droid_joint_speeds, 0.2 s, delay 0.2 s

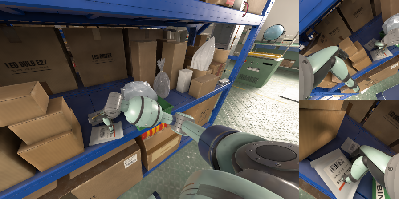R joints 51 27 -50 117 33 -99 55, 532 -81 17, -3 4 -100, 100 9 -2, 64, tips 15 14 125, 21 103 125, 4 81 125, -13 77 121. L joints 128 46 -74 131 101 -102 87, 358 135 311, 0 0 -100, -100 0 0, 96, tips 15 12 123, 21 -106 124, 4 -106 125, -13 -107 122. Torso joints 248. Camera 120 -50 430, 69 -47 -56, -56 -83 1

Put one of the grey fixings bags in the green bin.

[0.00, 0.00, 0.00, 0.00, 0.00, 0.00, 0.00, 0.42, 0.000, 0.008, 0.000, 0.000, 0.000, 0.000, 0.000, -0.016, 0.000, 0.000, -0.008, 0.000, 0.00, 0.00, 0.00, 0.00, 0.00, 0.00, 0.00, 0.00, 0.000, 0.000, 0.000, 0.000, 0.000, 0.000, 0.000, 0.000, 0.000, 0.000, 0.000, 0.000, 0.000]
